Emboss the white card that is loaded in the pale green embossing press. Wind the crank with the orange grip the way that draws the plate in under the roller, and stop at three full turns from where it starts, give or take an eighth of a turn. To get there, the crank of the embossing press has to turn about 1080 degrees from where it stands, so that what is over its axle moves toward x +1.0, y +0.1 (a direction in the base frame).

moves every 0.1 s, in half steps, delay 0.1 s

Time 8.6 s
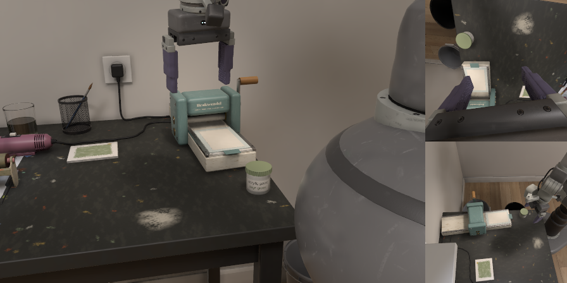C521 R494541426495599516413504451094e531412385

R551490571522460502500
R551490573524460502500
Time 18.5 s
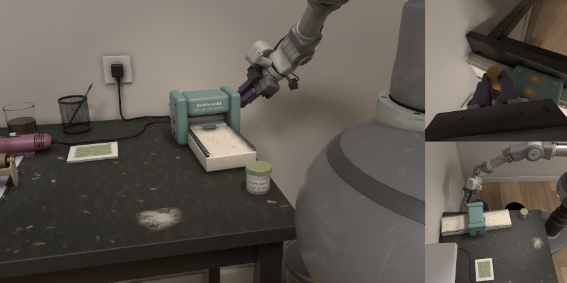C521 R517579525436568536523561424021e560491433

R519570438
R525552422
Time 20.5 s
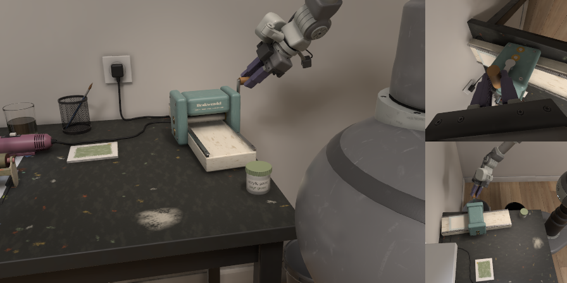C521 R521559510437569536523561424021e572460429

hold
R498498502502502500540
R498498502502502500540
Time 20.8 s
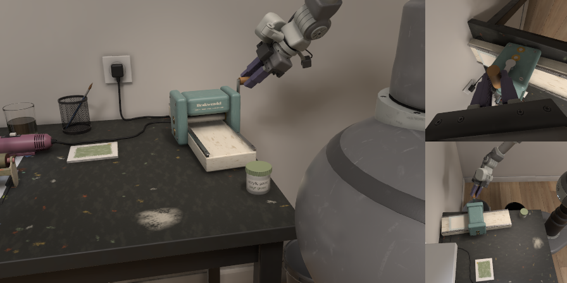C521 R521559510437569536523561424021e572460429

R498498502502500500540
R498498500500500502540
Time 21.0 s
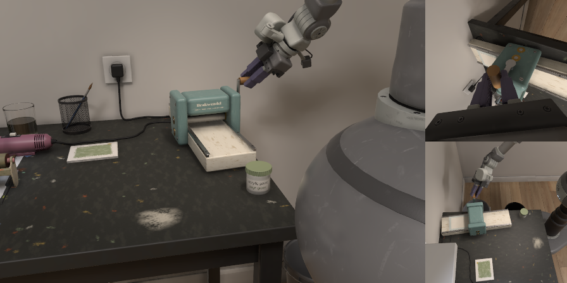C521 R521559511437569536523561424023e572460429

R500498500500500502540
R502498498500500500539
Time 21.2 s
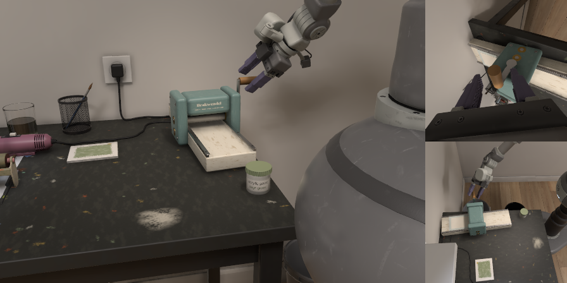C521 R521558511437568536523561424061e572460429

hold
hold
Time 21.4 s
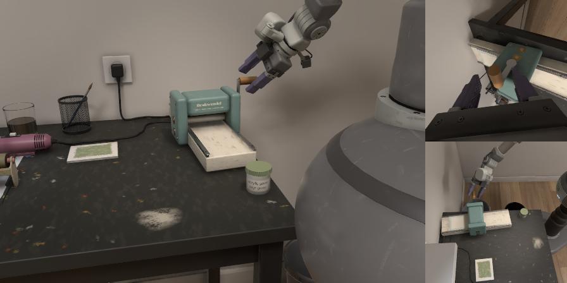C521 R521558511437568536523561424061e572460429

hold
hold
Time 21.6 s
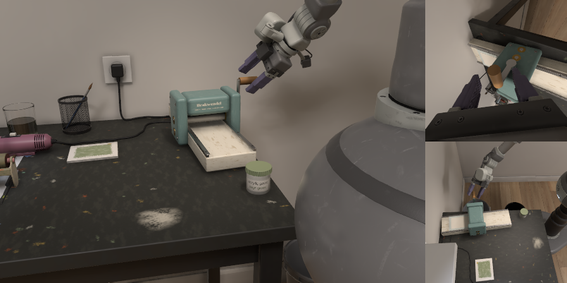C521 R521558511437569536523561424064e572460429

hold
hold
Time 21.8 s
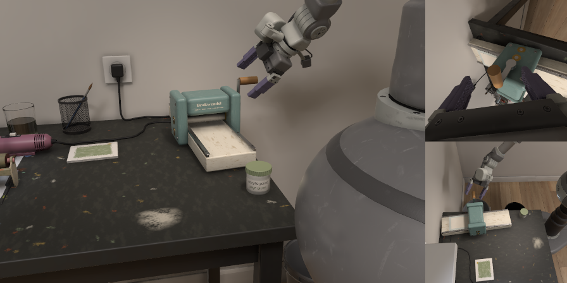C521 R521558511437569536523561424094e572460429

R502496498
R520478488
R540456477
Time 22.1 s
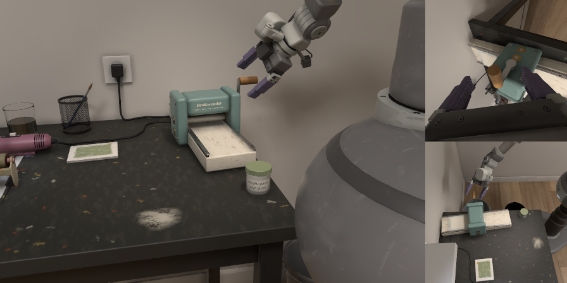C521 R521558511437569536523561424094e572460429

R555440467
R559434465
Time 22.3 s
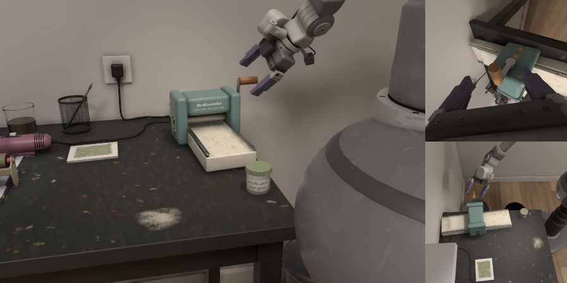C521 R524555509437569536523561424094e574456428

R559434465
R557438467
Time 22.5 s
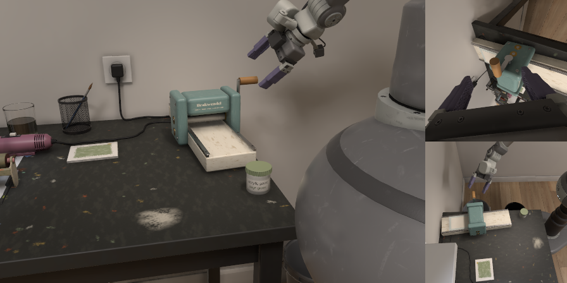C521 R529550506437568537523562425094e578450425

R540456475
hold
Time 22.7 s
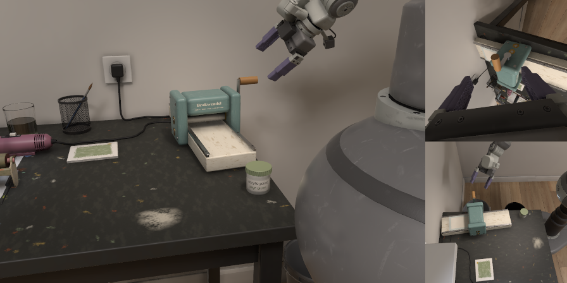C521 R535544503437568537523562425094e580445422

hold
hold
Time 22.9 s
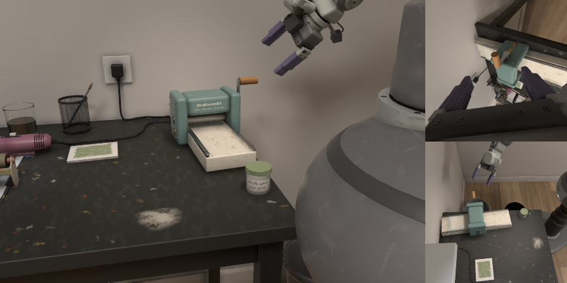C521 R537541501437568537523561425094e581442420

hold
hold
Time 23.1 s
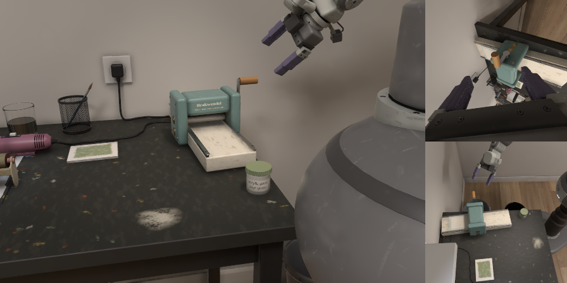C521 R537541502437568536523561424094e581442420

hold
hold
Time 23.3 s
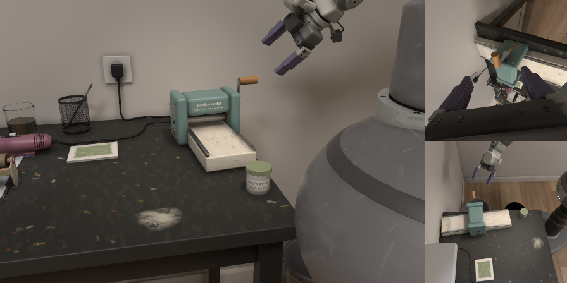C521 R537541502437568536523561424094e581442420

hold
hold
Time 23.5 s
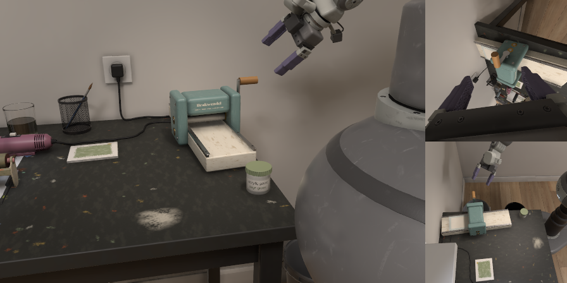C521 R537541502437568536523561424094e581442420

hold
hold
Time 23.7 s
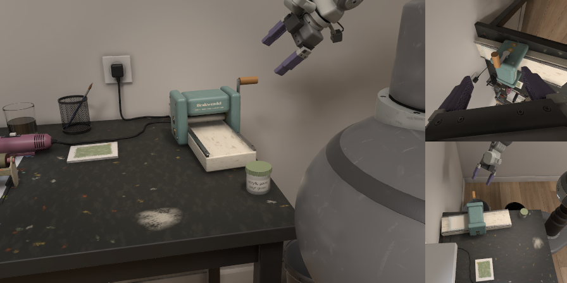C521 R537541502437569536523561424094e581442420

done
